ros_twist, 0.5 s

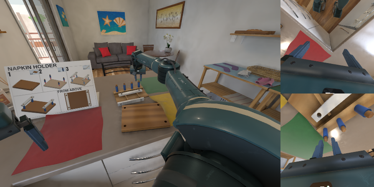R 588 -622 990, 21 -27 -94, 77 64 -1, 27. L 350 40 1104, 0 0 -100, 0 100 0, 110. Base. Head -49 33. Camera 88 -67 1334, 55 -64 -54, -76 -65 0

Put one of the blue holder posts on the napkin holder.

right_twist: {linear: {x: -0.003, y: -0.003, z: -0.074}, angular: {x: 0.00, y: 0.00, z: 0.00}}
right_gripper: {position: 0.026}
left_twist: {linear: {x: 0.000, y: 0.000, z: 0.000}, angular: {x: 0.00, y: 0.00, z: 0.00}}
left_gripper: {position: 0.110}
cmd_vel: {linear: {x: 0.000, y: 0.000}, angular: {z: 0.000}}
head: {pan: 0.00, tilt: 0.00}
